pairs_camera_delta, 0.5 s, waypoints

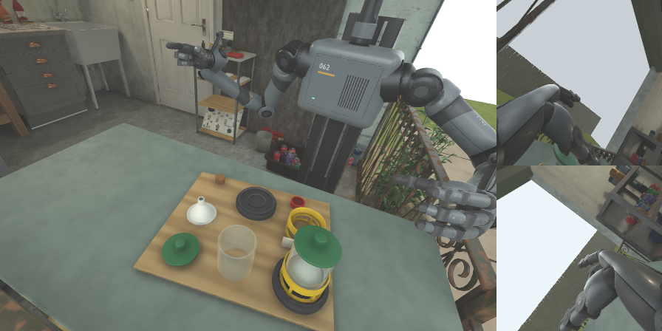R -180 -338 680, 20 51 -83, -96 -7 -28, 71, tips 17 -13 122, 29 105 124, 6 44 80, -13 40 70. L 261 37 351, -95 -25 21, 26 -19 95, 96, tips 17 13 122, 29 -106 124, 6 -107 125, -18 -107 121. Camera 1286, 9 -80 -60

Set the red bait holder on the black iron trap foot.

R: position x=+19 y=+21 z=-3 rotation rx=+3.7 ry=-2.2 rz=+0.6 grip=-20 thumb thumb_x=+0 thumb_y=+13 thumb_z=+1 index index_x=-1 index_y=-16 index_z=+1 middle middle_x=+0 middle_y=+0 middle_z=-5 ring ring_x=+0 ring_y=+0 ring_z=-3 | L: position x=+0 y=+0 z=+0
